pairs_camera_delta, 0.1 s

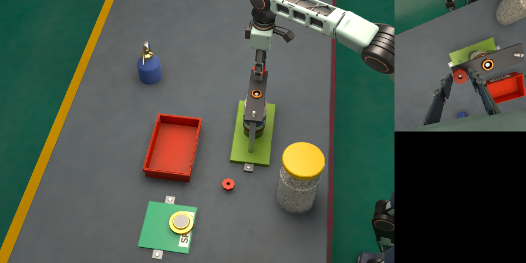R 197 -200 1600, 4 60 80, -25 78 -57, 47. Camera 1416, -4 -59 -80

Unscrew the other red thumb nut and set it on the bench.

position x=+0 y=+0 z=+0 rotation rx=+0.0 ry=+0.0 rz=+0.1 grip=-40
